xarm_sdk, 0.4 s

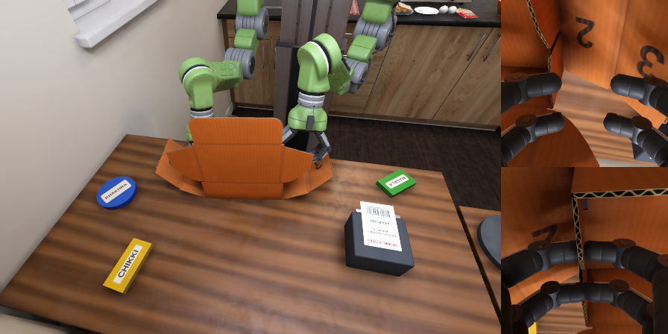R 563 -156 56, 31 8 -95, -28 96 -1, 0, tips 19 -8 130, 18 6 130, -18 5 128, -18 -6 127. L 497 100 110, 33 2 -94, -28 96 -8, 36, tips 18 27 132, 18 -25 131, -18 -24 130, -18 25 131. Base. Camera 945 148 597, -59 -26 -76, -35 93 -4
right.set_servo_cartesian([563.1, -155.9, 55.6, -179.6, 18.5, -163.4])
right.set_gripper_position(0)
right.move_thumb(18.9, -8.2, 129.5)
right.move_index(18.4, 6.0, 129.6)
right.move_middle(-18.4, 5.4, 127.5)
right.move_ring(-18.4, -5.5, 127.1)
left.set_servo_cartesian([497.2, 99.6, 109.7, -175.4, 18.6, -162.5])
left.set_gripper_position(243)
left.move_thumb(18.0, 26.9, 131.8)
left.move_index(18.4, -25.2, 130.6)
left.move_middle(-18.4, -24.2, 130.2)
left.move_ring(-18.4, 24.5, 130.6)
base.move(0.0, 0.0, 0.0)

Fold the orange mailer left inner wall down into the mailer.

right.set_servo_cartesian([562.2, -153.8, 41.6, -180.0, 17.3, -163.7])
right.move_thumb(18.8, 4.1, 121.5)
right.move_index(18.4, -12.8, 117.5)
right.move_middle(-18.4, -11.1, 116.7)
right.move_ring(-18.4, 11.1, 117.5)
left.set_servo_cartesian([464.1, 193.9, 124.0, -167.5, 12.5, -162.5])
left.set_gripper_position(312)
left.move_thumb(18.0, 31.4, 131.1)
left.move_index(18.4, -30.8, 130.9)
left.move_middle(-18.4, -30.7, 130.8)
left.move_ring(-18.4, 30.2, 130.3)
base.move(0.1, 0.0, 0.0)
